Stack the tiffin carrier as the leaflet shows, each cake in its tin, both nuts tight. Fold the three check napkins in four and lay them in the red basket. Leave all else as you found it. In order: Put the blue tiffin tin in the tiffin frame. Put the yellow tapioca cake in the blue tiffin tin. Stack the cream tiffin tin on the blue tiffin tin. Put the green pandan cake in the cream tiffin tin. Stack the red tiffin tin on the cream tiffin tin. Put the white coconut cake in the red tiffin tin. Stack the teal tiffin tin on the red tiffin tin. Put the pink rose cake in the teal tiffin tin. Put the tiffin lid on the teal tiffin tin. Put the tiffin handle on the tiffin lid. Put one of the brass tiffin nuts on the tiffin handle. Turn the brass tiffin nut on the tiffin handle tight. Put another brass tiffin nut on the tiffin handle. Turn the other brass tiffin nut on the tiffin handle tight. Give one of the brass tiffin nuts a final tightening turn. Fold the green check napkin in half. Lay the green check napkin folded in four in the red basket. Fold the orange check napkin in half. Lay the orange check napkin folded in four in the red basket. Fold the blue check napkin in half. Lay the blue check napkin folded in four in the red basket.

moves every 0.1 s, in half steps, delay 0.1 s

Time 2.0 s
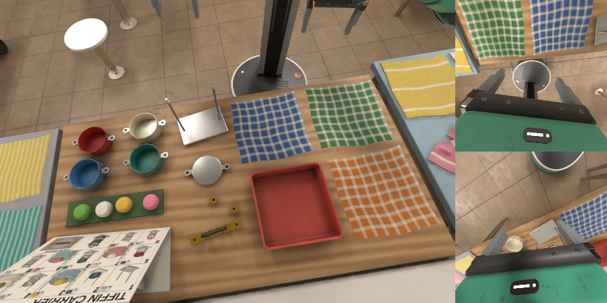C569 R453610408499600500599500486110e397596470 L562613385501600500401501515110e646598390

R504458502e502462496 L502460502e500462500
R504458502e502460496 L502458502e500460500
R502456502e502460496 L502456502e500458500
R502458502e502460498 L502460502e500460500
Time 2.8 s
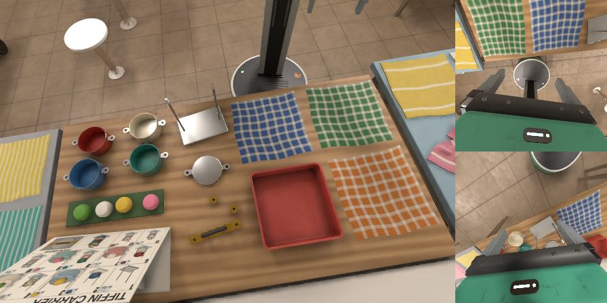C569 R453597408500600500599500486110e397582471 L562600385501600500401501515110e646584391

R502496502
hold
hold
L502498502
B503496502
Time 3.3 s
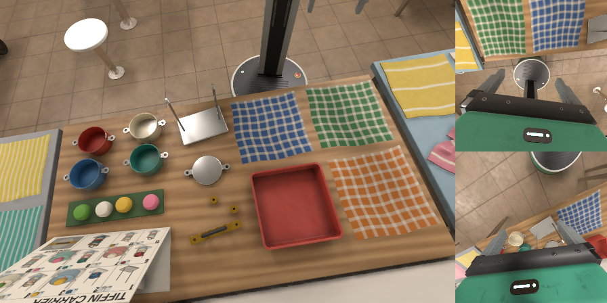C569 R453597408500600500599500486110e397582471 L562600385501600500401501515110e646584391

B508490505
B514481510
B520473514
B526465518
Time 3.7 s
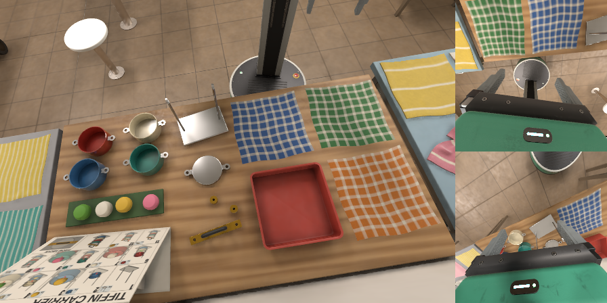C569 R450597403499600500599501488110e391582463 L560600382500600500401500513110e642584389

B531459521
B535453524
B539449526
R500498502 B541447528
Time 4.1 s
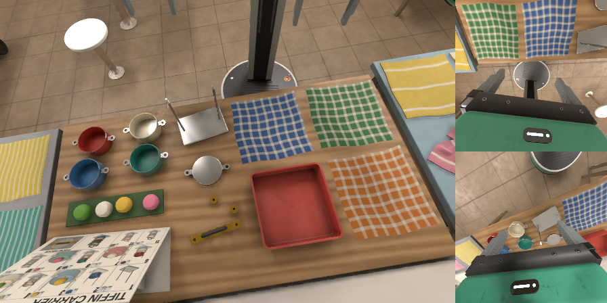C569 R437597386499600500600501495110e374582440 L548600372500600500400500506110e629584383

B543444529
B543443529
B544443529
B542445529
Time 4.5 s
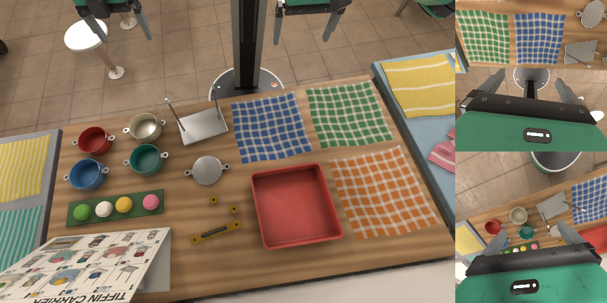C569 R421597358500600500600500504110e355582410 L532600355501600500400501497110e615584375

B540448527
B536453524
B532458522
B527464519
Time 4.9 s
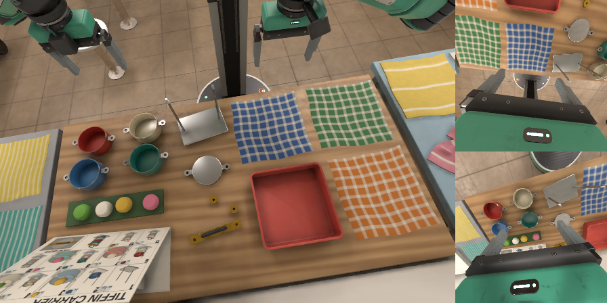C569 R411597338500600500599500510110e341582383 L523600342501600500400501491110e603584367

B522471515
B516479511
B509488506
hold
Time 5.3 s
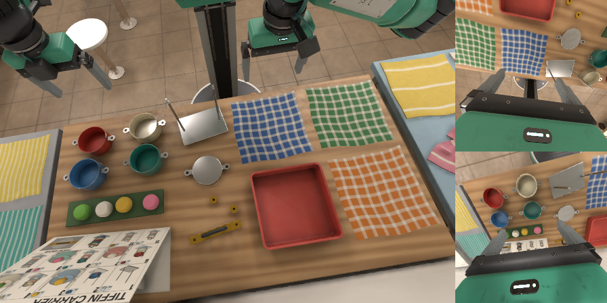C569 R406598326500600500599500514110e336582370 L517600334501600500401501487110e597584363

hold
hold
hold
hold
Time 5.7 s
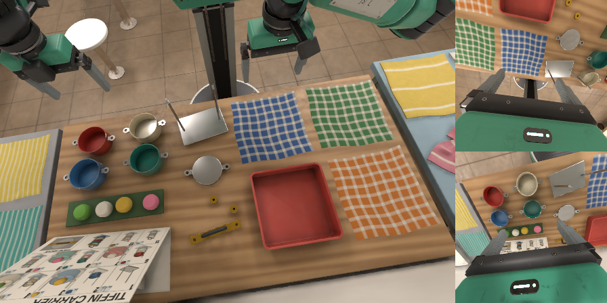C569 R407597326499600499599501515110e335582370 L518599334500600500401500486110e597584363

hold
hold
hold
hold
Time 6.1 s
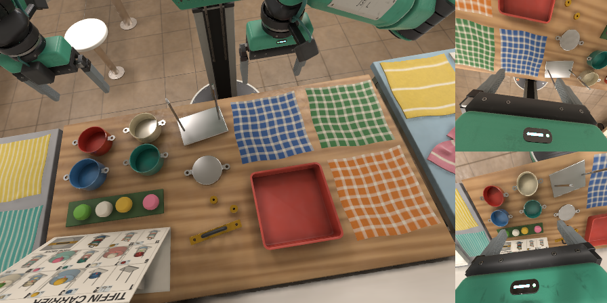C569 R406597325500600500599500515110e335582370 L517600334501600500401501486110e597584363

hold
R492508496e492492508
R482518486500502500495e486480516
R466534474500512500500e480474526
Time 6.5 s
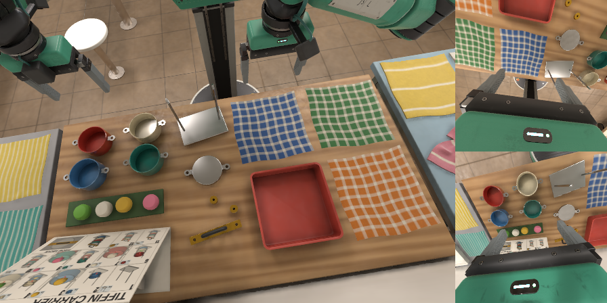C569 R405599325500600500599500514109e334580372 L518600334500600500401501486110e597584363

R454548465498520500490e478484532
R448554463498530500500
R452548465500534500492
R460540469500538500500
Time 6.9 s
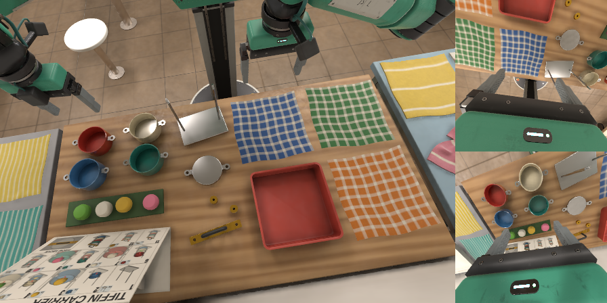C569 R396608317500600500600500498087e330578379 L517600334501600500401501486110e597584363

R464536472498538502492
R468534476498538502500
R468534476500538500492
R468534476500538500500
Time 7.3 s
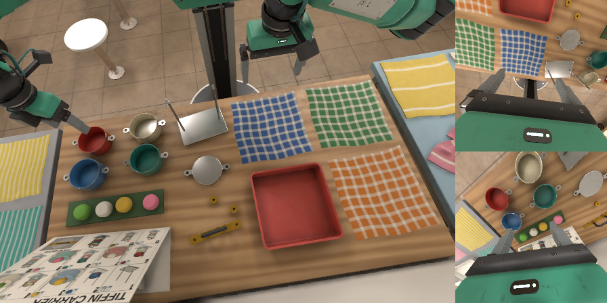C569 R388616311500600500596500471071e329579381 L517600334500600500401501486110e597584363

R466534474498538500492
R468534474498538500500
R468532476500538500492
R468532476500538500500
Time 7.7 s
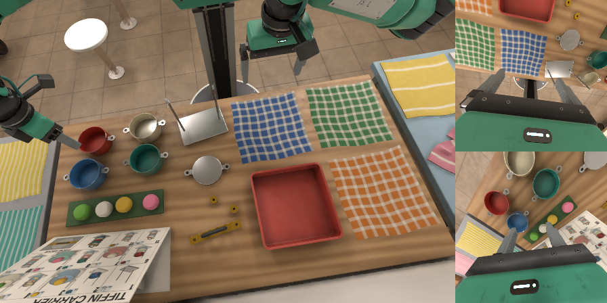C569 R380624305500600500584500446055e329581382 L517600334501600500401501486110e597584363

R468534476500538502492
R468534474498536502500
R468534474498536500492
R466534476500538500500
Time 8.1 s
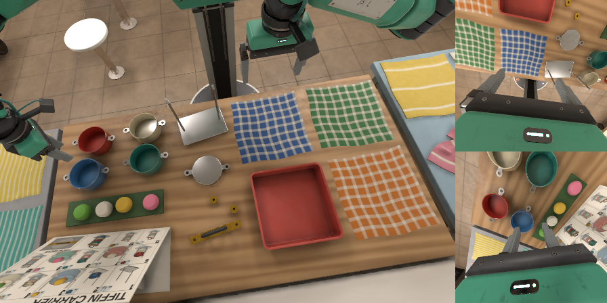C569 R373631299500600500566500425039e329583381 L517600334500600500401501486110e597584363

R466534476500538500491
R468534476498538502500
R468536474498538502500
R466544474500538500500
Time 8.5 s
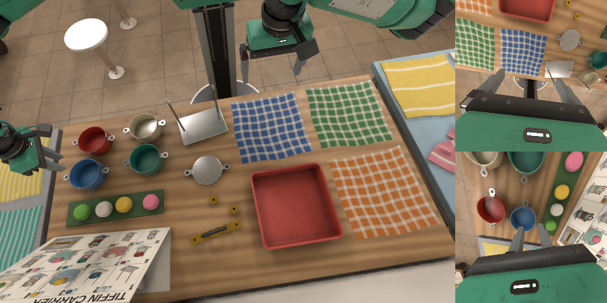C569 R366639294500600500544500410030e331586380 L517600334501600500401501486110e597584363

R464556472500536500500
R466574474498530502500
R470584478498522502500
R480584486498512500500
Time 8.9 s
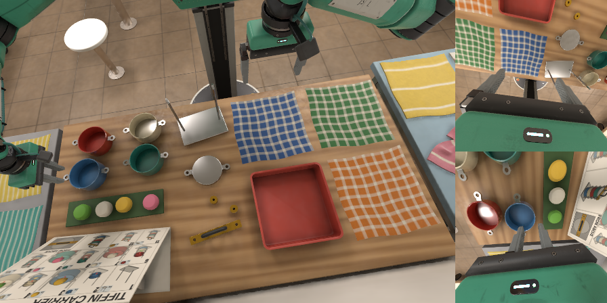C569 R359653288500600500521500402030e334591377 L517600334501600500401501486110e597584363

R488576492
R496554498
R500532502
R502512504
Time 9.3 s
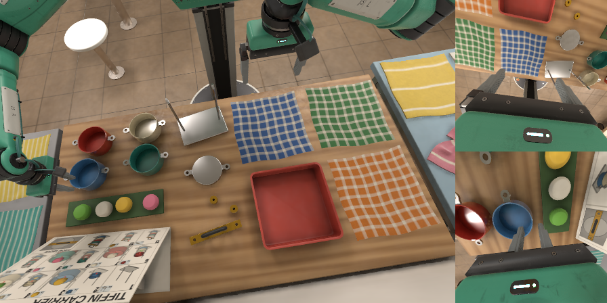C569 R356667286500600500518500402030e336595376 L517600334501600500401501486110e597584363

hold
hold
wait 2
R502496502
R502494502
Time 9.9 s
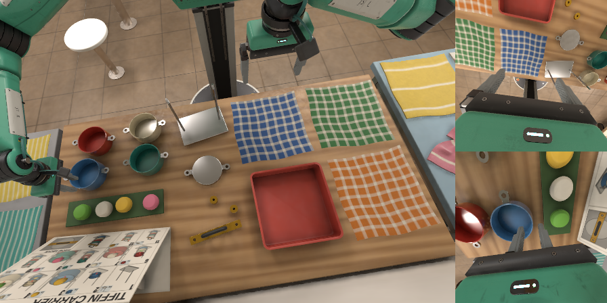C569 R356668286500600500518500402030e336596376 L517600334501600500401501486110e597584363

R504494504
R502494504
hold
hold
R502504502
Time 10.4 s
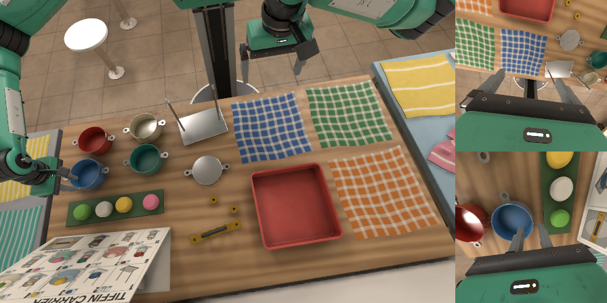C569 R356668286500600500518500402030e336595376 L517600334501600500401501486110e597584363

R502512500
R500526500
R498534500
R500540500500500502500
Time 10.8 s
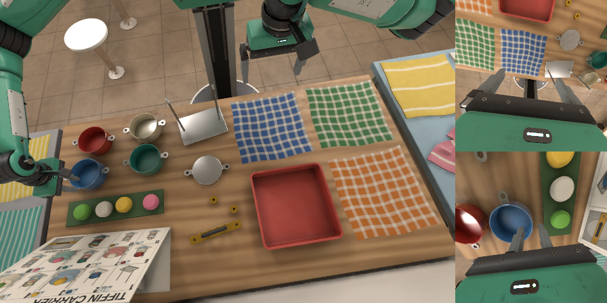C569 R356672286500600500518500402030e337597375 L517600334501600500401501486110e597584363

R500542500
R500540502
R502536504
R502524504500500500500
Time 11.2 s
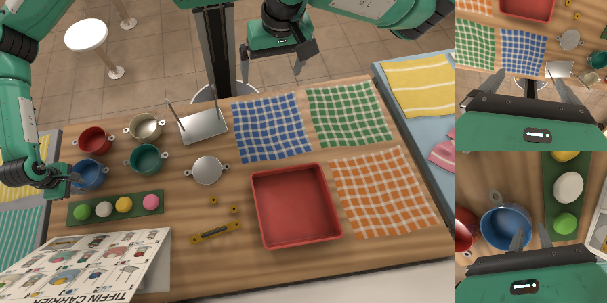C569 R356681285500600500518500402030e339601374 L517600334501600500401501486110e597584363

R500512502
hold
hold
hold
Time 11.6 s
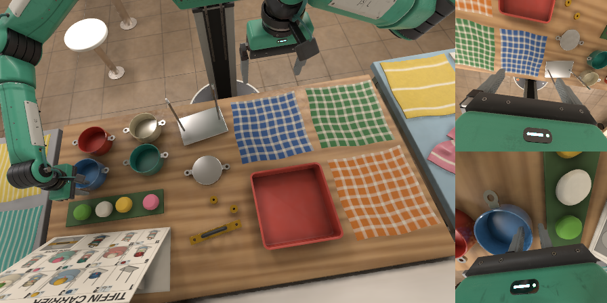C569 R356684285500600500517500402030e340602373 L517600334501600500401501486110e597584363

R502498502500500500470
hold
hold
hold
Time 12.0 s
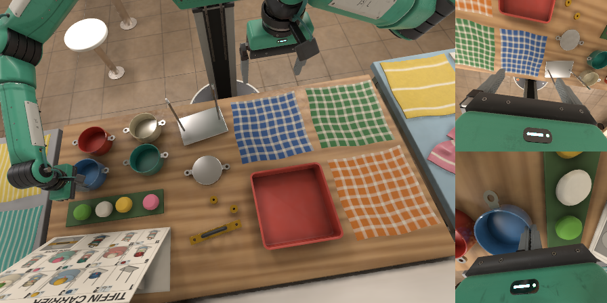C569 R356684285500600500517500402002e340602373 L517600334501600500401501486110e597584363

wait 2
R502484504
R502466504
R506440504
R510420506
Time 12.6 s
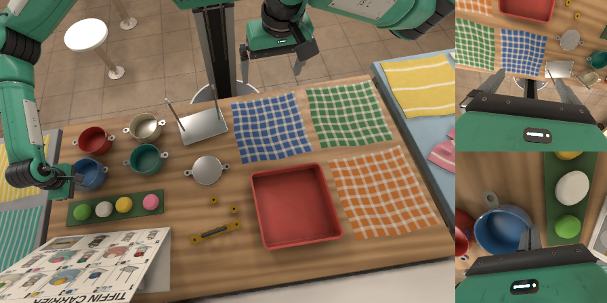C569 R356680286500600500518500402002e338599374 L517600334501600500401501486110e597584363

R522408512
R530408518
R542414521
R548418523
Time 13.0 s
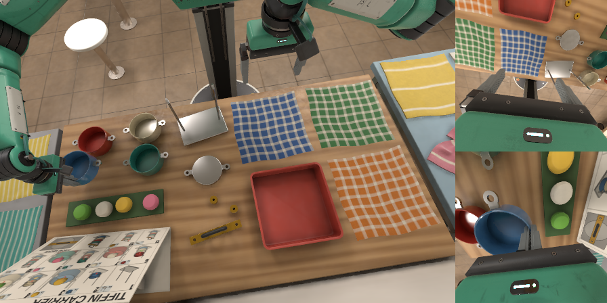C569 R360662288499600500517500402002e334593377 L517600334501600500401501486110e597584363

R552420525
R552420527502498500500
R554420527502496498500e498476492
R554422527500496498500
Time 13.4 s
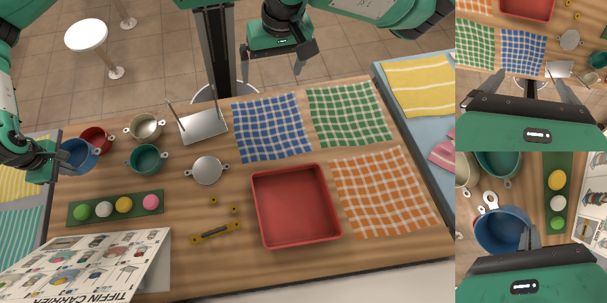C569 R371646293499600500518500402002e332588378 L517600334501600500401501486110e597584363

R560424527500496500500
R564430531500494500500
R568436533502494500500
R572442535502494500500
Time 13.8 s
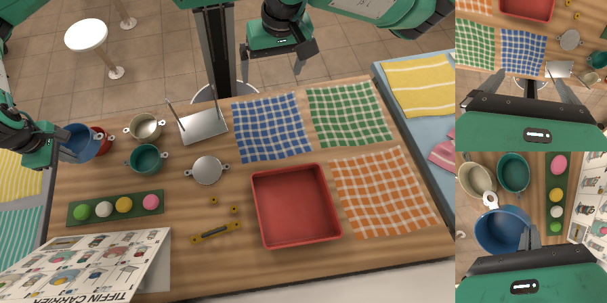C569 R383632299500600500522500402002e332585376 L517600334501600500401501486110e597584363

R578452537
R583460541500496500500
R587468543500494498500
R585476543500494498500
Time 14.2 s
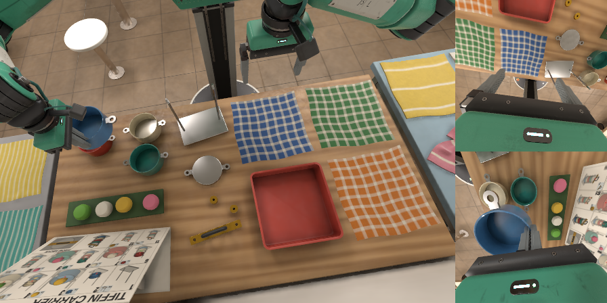C569 R399623307499600500525500403002e336586371 L517600334501600500401501486110e597584363

R587484543502494500500
R589490545502494500500
R589494543500494500500e533504458
R587496545500496500500e535494456
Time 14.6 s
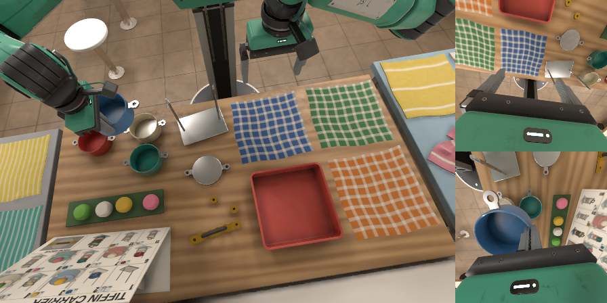C569 R417620315500600500529500404002e342588363 L517600334501600500401501486110e597584363

R587496545500496500500e543496451
R589498545502496500500e543490449
R589498545502496500500e551492447
R589496545e553490447
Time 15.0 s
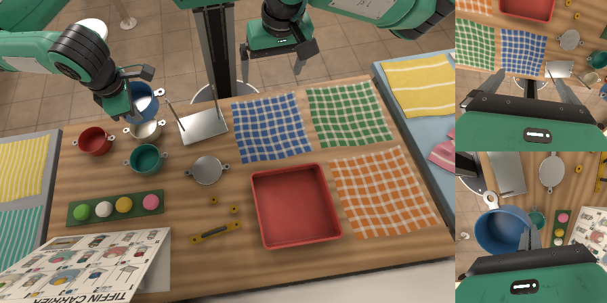C569 R434621324500600500532500405002e351586353 L517600334501600500401501486110e597584363

R587496545e559488447
R589496545e565492447
R589498545e573488447
R585504543e569486453
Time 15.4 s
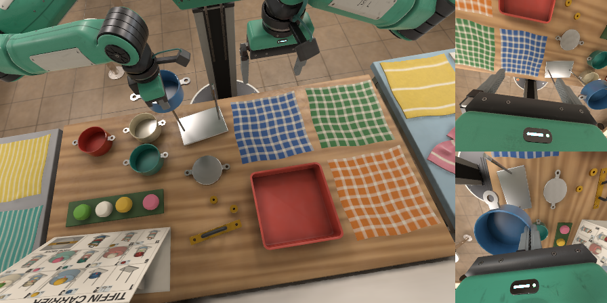C569 R452621332500600500532500405002e365584342 L518599334501600500401501486110e597584363

R564522535e556498467
R542538525
R520540514
R506526506
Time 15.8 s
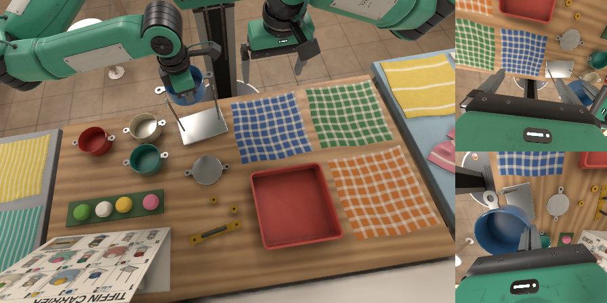C569 R465626338500600500532500405002e374585338 L518600334500600500401500486110e597584363

R500512502
hold
R500498502
hold
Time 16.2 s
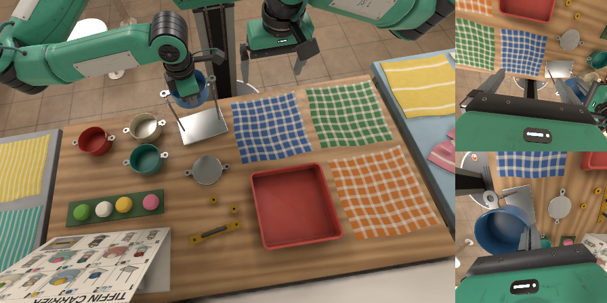C569 R465629338500600500532500405002e374586338 L518600334500600500401500486110e597584363

hold
hold
R498498502
R498500502
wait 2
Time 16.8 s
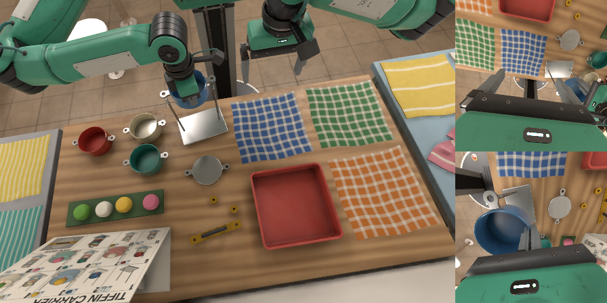C569 R465629338500600500532500405002e373586338 L518600334500600500401500486110e597584363

hold
Re498486498
Re496460494
Re494444492
Re496440492
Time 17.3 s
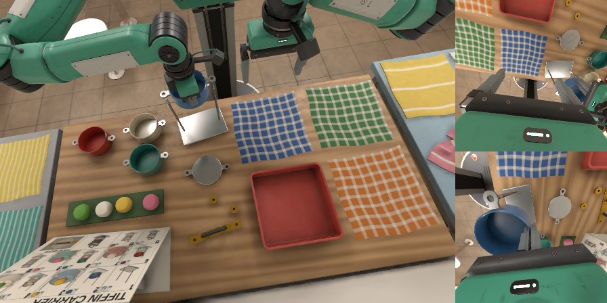C569 R465630338500600500532500405002e373580337 L518600334500600500401500486110e597584363

Re500432492
R500496502500498500500e500436494
Re504452496
hold
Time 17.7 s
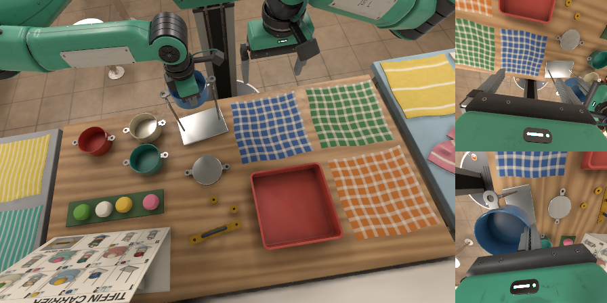C569 R465629338500600500533500406002e373567336 L518600334500600500401500486110e597584363

hold
hold
R498500502
R498504502
R498508504
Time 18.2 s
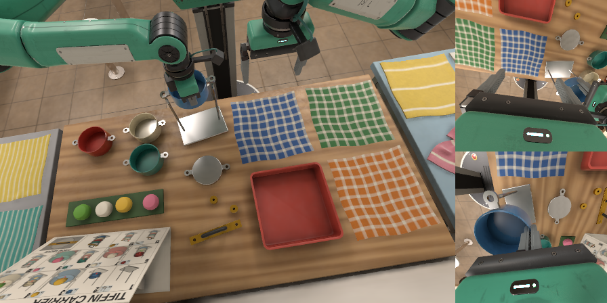C569 R465630338500600500533500406002e373567336 L518600334500600500401500486110e597584363

R500510502500502500500
R500510502
R500510502
R500510502
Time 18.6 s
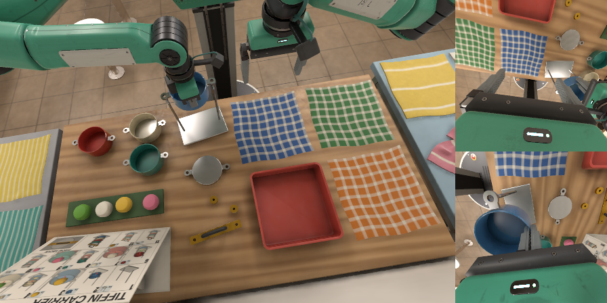C569 R464632338500600500532500405002e373568336 L518600334500600500401500486110e597584363

R500510502
R500510504
R500510504
R500508502
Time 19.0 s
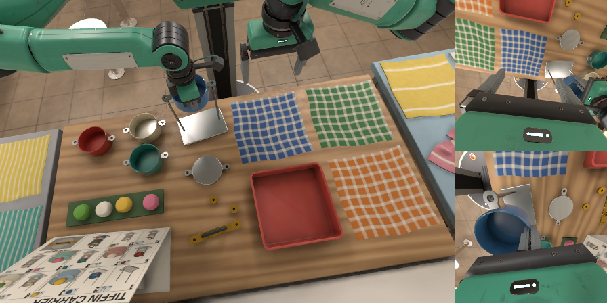C569 R464635338500600500532500405002e373570336 L518600334500600500401500486110e597584363

R500508502
R500510502
R500510502
R500510502
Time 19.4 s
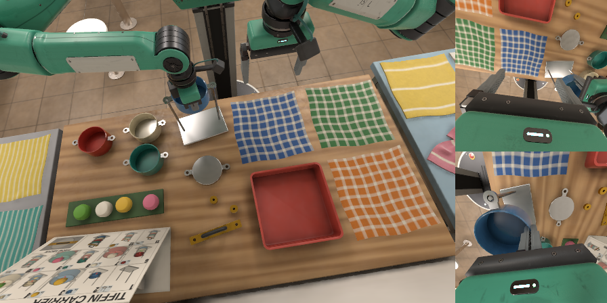C569 R464637338500600500532500405002e373571336 L518600334500600500401500486110e597584363

R500510504
R500506504
R500502502
hold
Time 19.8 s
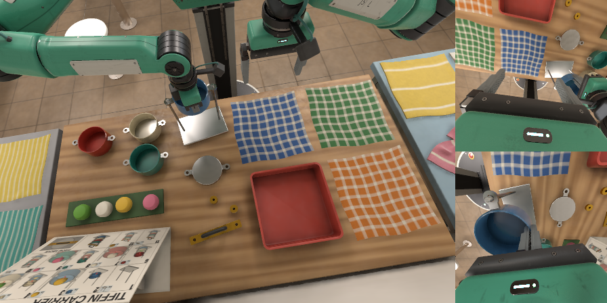C569 R465639338500600500532500405002e373572336 L518600334500600500401500486110e597584363

hold
hold
R500504504
R500512504
R500526502
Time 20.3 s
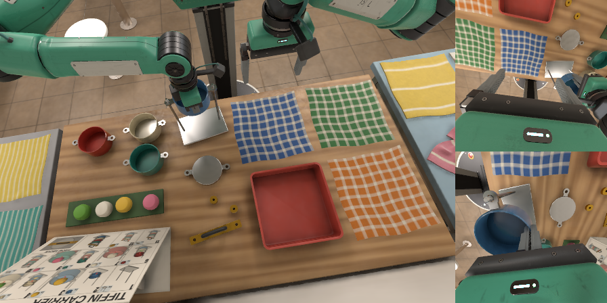C569 R465641338500600500532500405002e373573336 L518600334500600500401500486110e597584363

R498536502
R498546504
R500546504
R500546502
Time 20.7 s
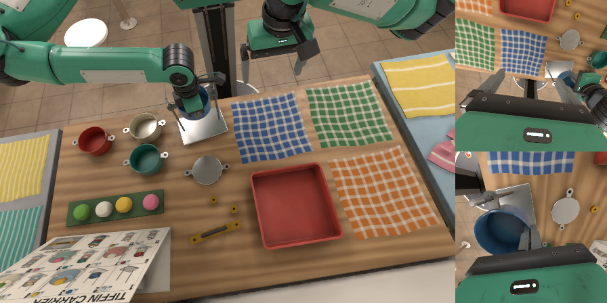C569 R464650338500600500532500405002e374578336 L518600334500600500401500486110e597584363

R500546502
R500548504e508522500
R500546502e510520500
R500546502e510520500
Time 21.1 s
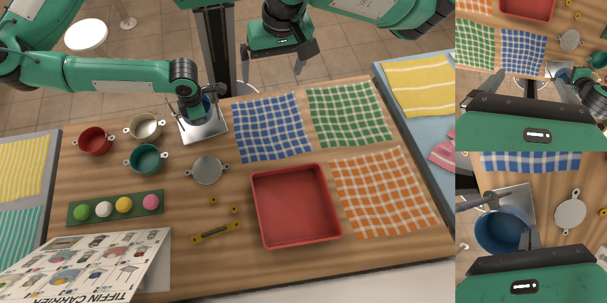C569 R465660338500600500532500405002e375583337 L518600334500600500401500486110e597584363

R498546504e508524502
R500548504500498500500
R500546502
R500542502
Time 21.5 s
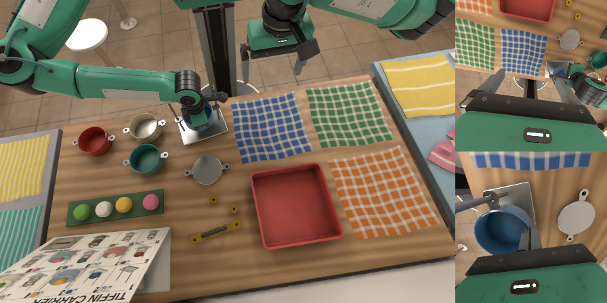C569 R465670338500600500533500406002e376588337 L518600334500600500401500486110e597584363

R498536502
R498524504
R500514504
hold
